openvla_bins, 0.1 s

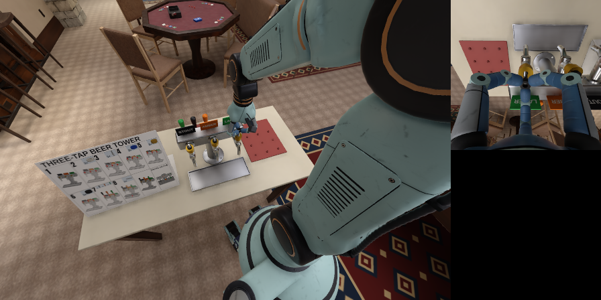R 53 -73 590, 0 53 85, -98 -18 11, 13, tips 0 -14 132, 12 6 131, -14 7 132. Base. Camera 741, 0 -53 -85

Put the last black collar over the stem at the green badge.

128 129 130 128 128 128 0 128 128 128 128 128 128 128 128 128 128 128 128
